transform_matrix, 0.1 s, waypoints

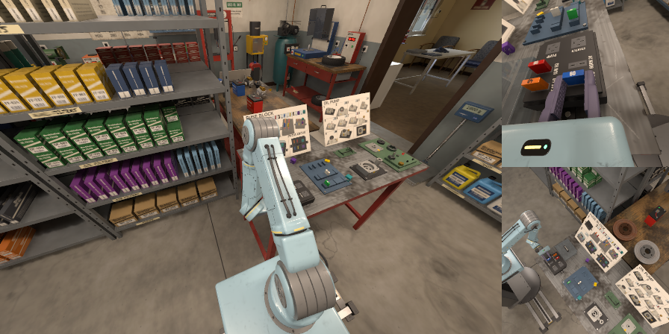R 367 -179 935, 0 -97 -23, -100 0 -1, 28. Base. Camera 16 154 1581, 67 -27 -69, -38 -93 0
matrix: -0.011 -1.000 0.003 0.367 -0.233 -0.001 -0.972 -0.179 0.972 -0.011 -0.233 0.935; gripper: 0.028
base: 0.000 0.000 0.000

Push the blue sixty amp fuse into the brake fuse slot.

matrix: -0.001 -1.000 0.000 0.367 -0.249 0.000 -0.968 -0.179 0.968 -0.001 -0.249 0.936; gripper: 0.000
